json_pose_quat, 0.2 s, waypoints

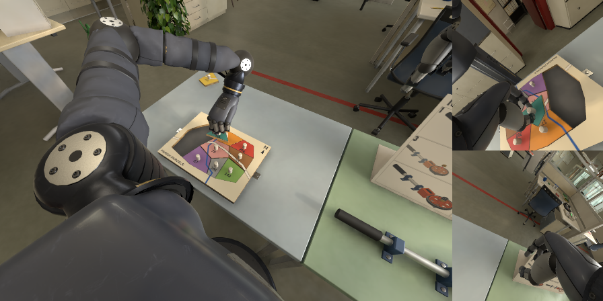R 611 13 332, 0 0 -100, 100 0 0, 12, tips 15 28 124, 16 66 126, 6 43 74, -10 40 66, -21 39 60. L 377 365 84, 0 -2 -100, 98 20 0, 3, tips 15 -34 124, 16 -59 125, 7 -44 66, -10 -41 60, -21 -40 54. Base. Head 45 55. Camera 101 51 558, 40 41 -82, 71 -70 0
{"right": {"position": [0.611, 0.013, 0.332], "rotation": [0.000, -0.707, -0.707, 0.000], "gripper": 0.012, "thumb": [0.015, 0.028, 0.124], "index": [0.016, 0.066, 0.126], "middle": [0.006, 0.043, 0.074], "ring": [-0.010, 0.040, 0.066], "little": [-0.021, 0.039, 0.060]}, "left": {"position": [0.377, 0.365, 0.084], "rotation": [0.007, 0.634, 0.773, -0.006], "gripper": 0.003, "thumb": [0.015, -0.034, 0.124], "index": [0.016, -0.059, 0.125], "middle": [0.007, -0.044, 0.066], "ring": [-0.010, -0.041, 0.060], "little": [-0.021, -0.040, 0.054]}, "base": [0.000, 0.000, 0.000], "head": [0.789, 0.962]}

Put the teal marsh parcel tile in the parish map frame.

{"right": {"position": [0.610, 0.013, 0.331], "thumb": [0.015, 0.027, 0.125], "index": [0.015, 0.066, 0.126], "middle": [0.006, 0.044, 0.074]}, "left": {"position": [0.385, 0.417, 0.080], "rotation": [-0.002, 0.742, 0.671, 0.003], "gripper": 0.000, "thumb": [0.016, -0.038, 0.122], "index": [0.017, -0.054, 0.124]}}
